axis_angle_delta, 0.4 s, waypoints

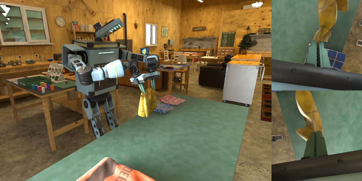R 515 -49 1037, 27 28 -92, 96 2 28, 2. L 516 90 1027, 28 -25 -93, -96 -2 -28, 3. Base. Camera 1143 -953 1374, -59 76 -29, 79 61 -2

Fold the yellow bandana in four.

right position: 0.2 -0.2 -0.1; rotation: 0.76 0.64 -0.11 0.3; gripper: 0.1
left position: 0.2 -0.2 -0.1; rotation: 0.70 0.64 -0.31 0.3; gripper: 0.1
base: -0.4 0.2 0.0
